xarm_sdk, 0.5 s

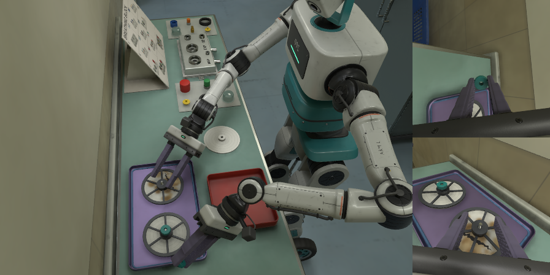R 596 260 928, 57 62 -54, 73 -68 0, 56. L 537 550 980, 70 36 -62, 62 13 78, 27. Camera 497 879 1813, -5 -66 -75, -100 8 0
right.set_servo_cartesian([596.2, 259.5, 928.2, -179.6, -57.0, 46.9])
right.set_gripper_position(374)
left.set_servo_cartesian([537.1, 549.8, 979.9, 128.6, -7.5, 111.5])
left.set_gripper_position(180)

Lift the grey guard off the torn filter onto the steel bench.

right.set_servo_cartesian([596.1, 260.1, 911.8, -179.7, -57.1, 47.0])
right.set_gripper_position(215)
left.set_servo_cartesian([537.0, 549.7, 979.9, 128.6, -7.5, 111.5])
left.set_gripper_position(120)
